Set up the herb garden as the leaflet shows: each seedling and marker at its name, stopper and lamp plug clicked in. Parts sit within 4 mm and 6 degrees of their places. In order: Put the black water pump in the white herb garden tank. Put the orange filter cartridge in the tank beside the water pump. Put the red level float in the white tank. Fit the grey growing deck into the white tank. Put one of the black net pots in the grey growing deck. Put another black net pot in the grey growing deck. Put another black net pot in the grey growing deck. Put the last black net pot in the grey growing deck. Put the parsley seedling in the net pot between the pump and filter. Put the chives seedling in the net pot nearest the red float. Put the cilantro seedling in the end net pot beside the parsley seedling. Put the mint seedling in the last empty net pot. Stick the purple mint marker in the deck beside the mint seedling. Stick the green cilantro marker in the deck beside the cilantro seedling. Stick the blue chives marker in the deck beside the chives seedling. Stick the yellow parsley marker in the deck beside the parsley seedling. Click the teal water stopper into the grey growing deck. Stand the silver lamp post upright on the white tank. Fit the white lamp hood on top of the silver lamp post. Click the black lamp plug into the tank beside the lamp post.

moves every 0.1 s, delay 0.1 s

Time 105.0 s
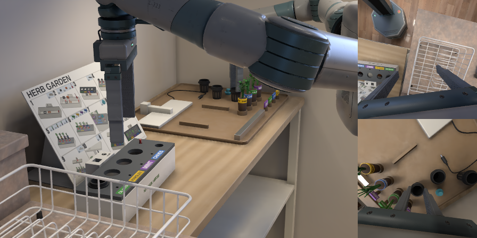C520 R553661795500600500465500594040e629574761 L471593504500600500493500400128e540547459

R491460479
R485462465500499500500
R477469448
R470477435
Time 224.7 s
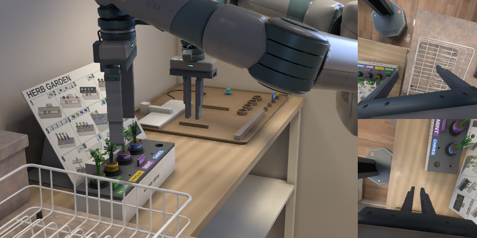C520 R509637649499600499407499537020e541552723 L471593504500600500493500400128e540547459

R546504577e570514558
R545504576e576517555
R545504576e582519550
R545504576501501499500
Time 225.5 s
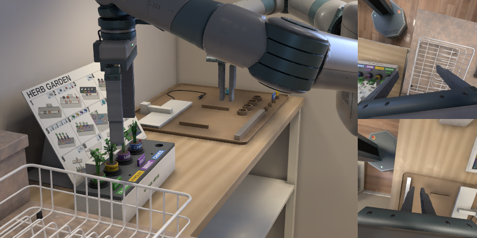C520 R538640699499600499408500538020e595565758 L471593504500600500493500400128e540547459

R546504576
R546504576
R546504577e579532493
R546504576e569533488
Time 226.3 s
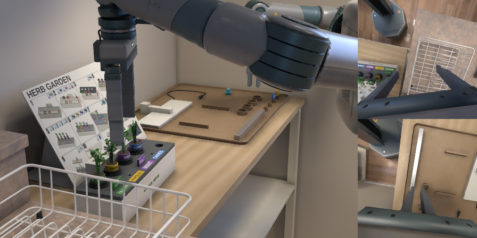C520 R566643748500600499408500540020e648587756 L471593504500600500493500400128e540547459

R546504576502501499500
R545505576
R542511571
R538518563501501500500
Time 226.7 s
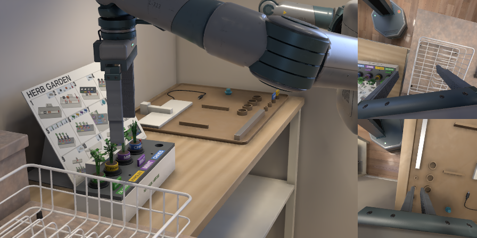C520 R581644773500600499408500540020e661589752 L471593504500600500493500400128e540547459

R528526546e509503496
R519532529e506504497
R510527514e501505499
R505516506
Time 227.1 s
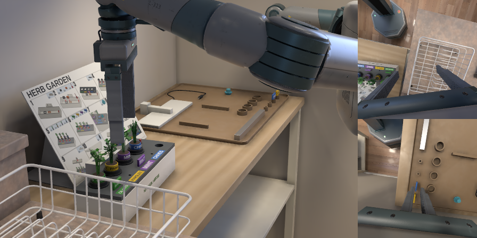C520 R589653787500600499409500541020e665590750 L471593504500600500493500400128e540547459

hold
hold
hold
hold
hold
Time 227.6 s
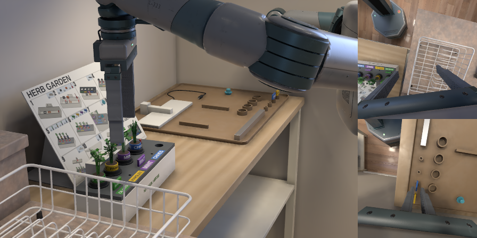C520 R590656788500600500409500541020e665590750 L471593504500600500493500400128e540547459

R500499498
R500498497
hold
hold
hold
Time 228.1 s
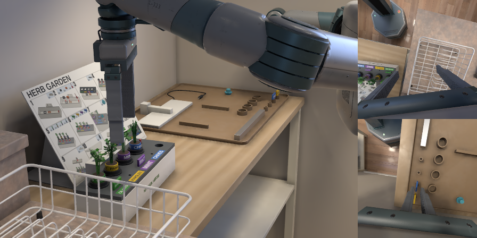C520 R590656788500600500409500541020e666590750 L471593504500600500493500400128e540547459

R502508497
R502516496501500500500
R503523496
R502522497e500506499
R501519498
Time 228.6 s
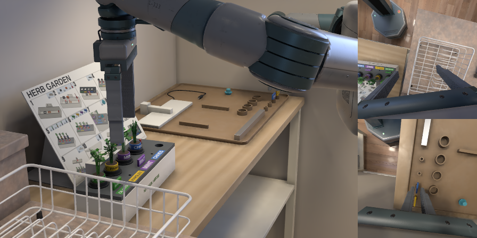C520 R590659787500600500409500541020e666590749 L471593504500600500493500400128e540547459

R500514499
hold
R501503499
hold
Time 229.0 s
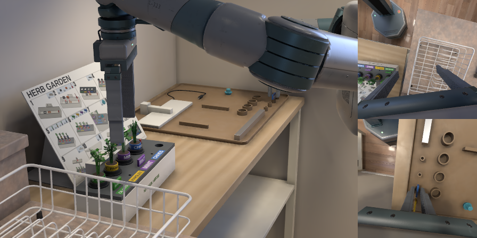C520 R590666787500600500409500541020e666592749 L471593504500600500493500400128e540547459

hold
R501499499500500500480
hold
hold
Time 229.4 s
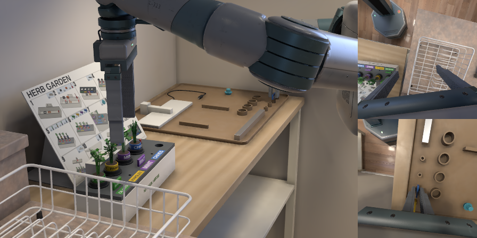C520 R590666787500600500409500541005e666592749 L471593504500600500493500400128e540547459

hold
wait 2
R501483499
R499468497
R493457487e498494502
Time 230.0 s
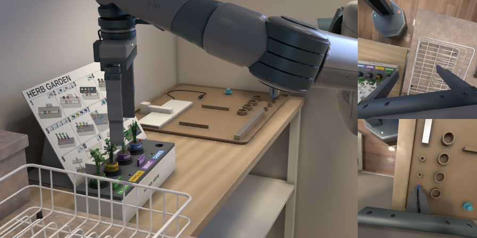C520 R590665787500600500409500541005e666592749 L471593504500600500493500400128e540547459

R485456474e493496504
R474463457e489496506
R465471444e480493510
R458481434499499500500e472491513
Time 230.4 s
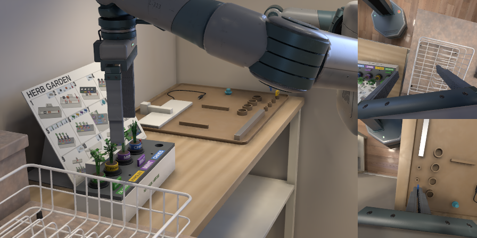C520 R584651778500600501409499541005e665590750 L471593504500600500493500400128e540547459

R455487428499499500500e465490515
R453491425e459490516
R453492424499499500500e451484518
R453492424e444481518
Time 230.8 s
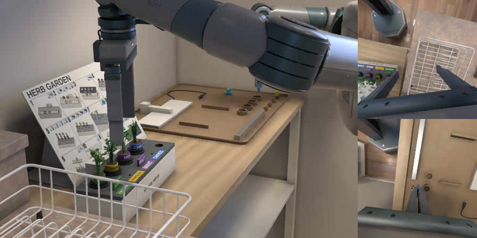C520 R571647758501600501408500540005e655587754 L471593504500600500493500400128e540547459

R453493423499498500500
R452493423
R452493423
R452493424e414470504
